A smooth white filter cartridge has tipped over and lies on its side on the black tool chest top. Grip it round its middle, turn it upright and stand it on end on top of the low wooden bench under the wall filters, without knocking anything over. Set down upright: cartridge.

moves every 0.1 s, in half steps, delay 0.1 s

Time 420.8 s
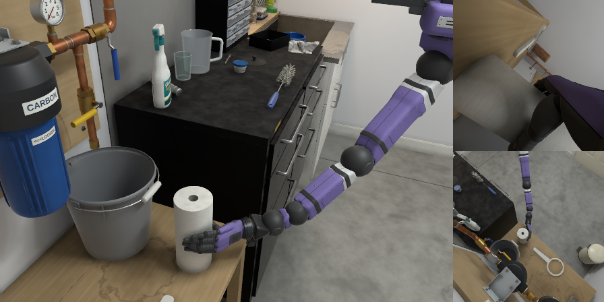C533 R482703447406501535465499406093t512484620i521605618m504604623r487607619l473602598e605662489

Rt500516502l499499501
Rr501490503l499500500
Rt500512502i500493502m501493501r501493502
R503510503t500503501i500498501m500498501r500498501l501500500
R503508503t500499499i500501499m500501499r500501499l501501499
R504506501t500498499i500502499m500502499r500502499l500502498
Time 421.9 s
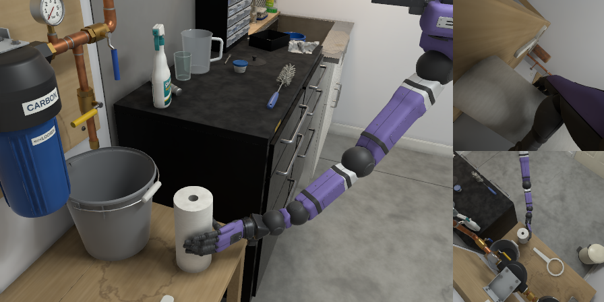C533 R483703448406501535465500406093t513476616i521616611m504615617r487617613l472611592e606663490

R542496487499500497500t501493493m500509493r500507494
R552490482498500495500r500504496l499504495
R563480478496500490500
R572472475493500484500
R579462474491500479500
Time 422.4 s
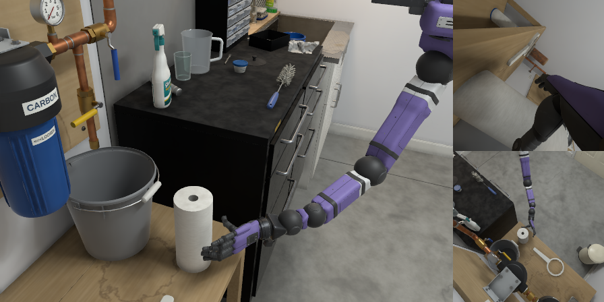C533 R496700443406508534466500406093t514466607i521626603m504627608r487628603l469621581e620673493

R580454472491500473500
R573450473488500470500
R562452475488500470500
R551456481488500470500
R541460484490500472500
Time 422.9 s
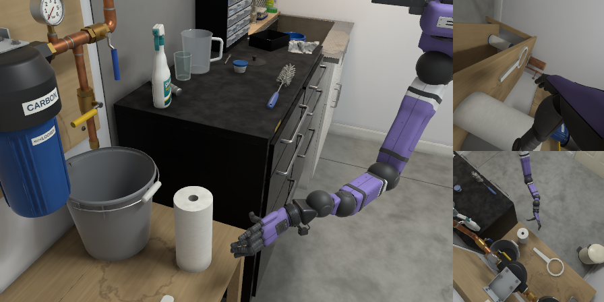C533 R515689436412534532466500406093t514466607i521626603m504627607r487628603l469621581e633680495

R533466487492502477500
R523474490494502483500
R513486494496500490500
hold
R499500502
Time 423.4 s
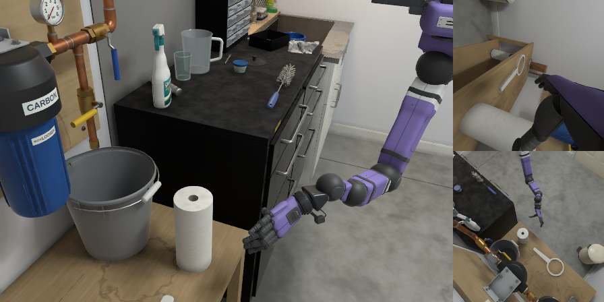C533 R522683433418550529466499406093t514466607i521626603m504627607r487628603l469621581e633679492

hold
hold
hold
hold
hold
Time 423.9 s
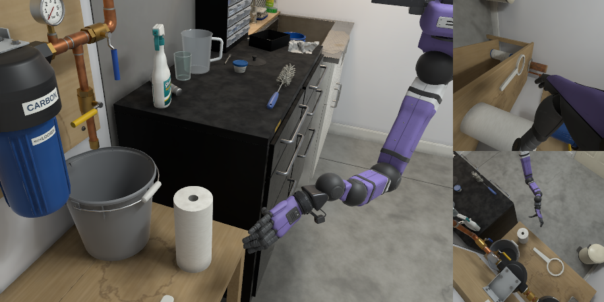C533 R522683433419550529466499406093t514466607i521626603m504627607r487628603l469621581e633679492

hold
hold
hold
hold
hold
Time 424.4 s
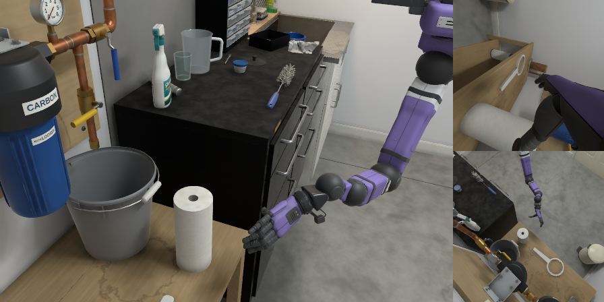C533 R522683433418550529466499406093t514466607i521626603m504627607r487628603l469621581e633679492

done
